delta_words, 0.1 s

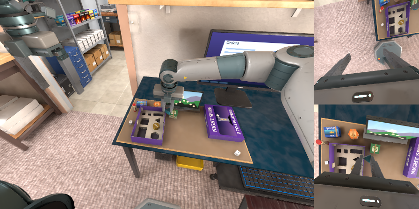R 56 484 454, 4 98 19, 98 0 -18, 29. L -325 250 337, 0 100 0, 98 0 -19, 128. Base. Camera 587, 0 70 71, 100 0 0

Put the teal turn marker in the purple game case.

R left 47 up 1 near 15 ccw 2 close 4 L right 0 tipaway 0 B500500500
